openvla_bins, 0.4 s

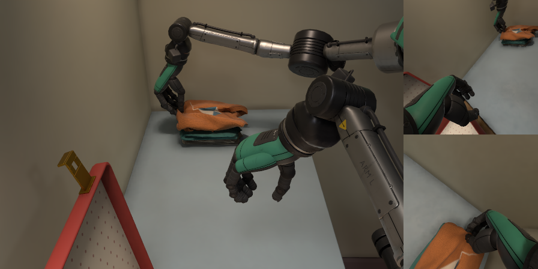R -61 -71 1163, 45 78 44, -89 35 28, 0, tips 17 45 121, 23 58 126, 5 55 124, -13 51 122, -27 53 109. L 98 87 661, 10 80 59, 88 21 -43, 29, tips 15 -25 124, 21 -69 125, 4 -69 125, -13 -69 122, -27 -71 109. Base. Camera 630, -5 -85 -53

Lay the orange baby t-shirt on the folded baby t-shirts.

126 137 133 128 128 128 0 128 128 128 128 128 128 128 128 128 128 128 128 128 128 128 128 128 128 128 128 128 77 128 128 128 128 128 128 128 128 128 128 128 128 128 128 128 128 128 128
